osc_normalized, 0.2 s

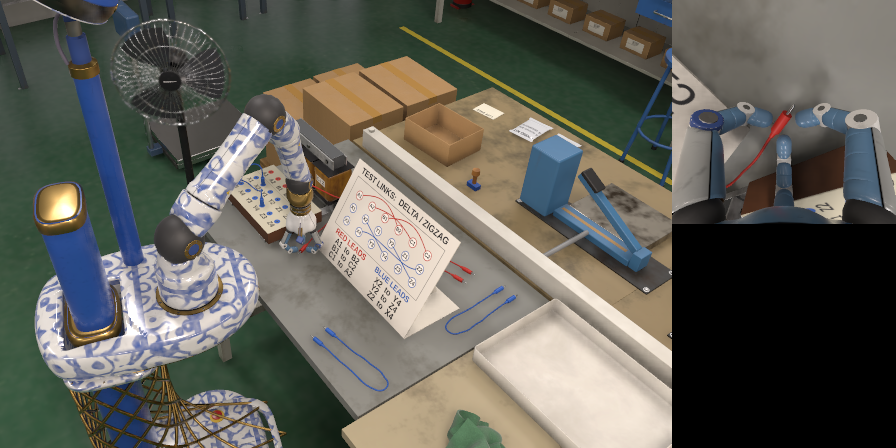R 404 244 5, 1 0 -100, -68 73 0, 28, tips 0 -22 132, 19 11 133, -19 11 133. Base. Camera 47 -1172 1359, 23 72 -65, 95 -30 1

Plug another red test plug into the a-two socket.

[-0.001, 0.000, -0.011, 0.000, 0.000, 0.000, 0.60, 0.000, 0.000, 0.000, 0.000, 0.000, 0.000, 0.000, 0.000, 0.000, 0.000, 0.000, 0.000]
